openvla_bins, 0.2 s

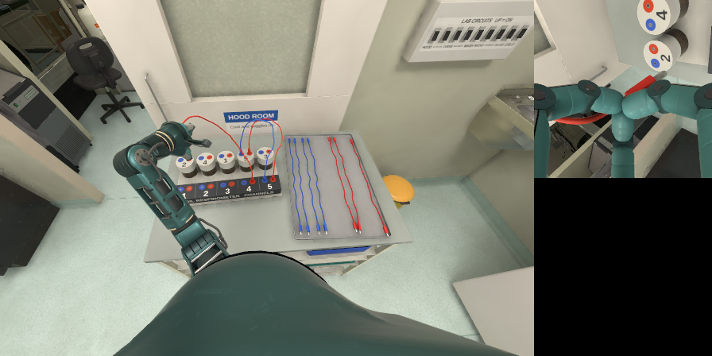R -273 -120 657, -13 -12 98, -60 80 2, 2, tips 0 -9 138, 8 4 132, -9 5 138. Base. Head -8 54. Camera 1650, 0 -58 -81

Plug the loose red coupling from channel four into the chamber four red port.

124 107 158 144 121 139 0 128 128 128 127 128 128 128 128 128 128 128 128 128 128
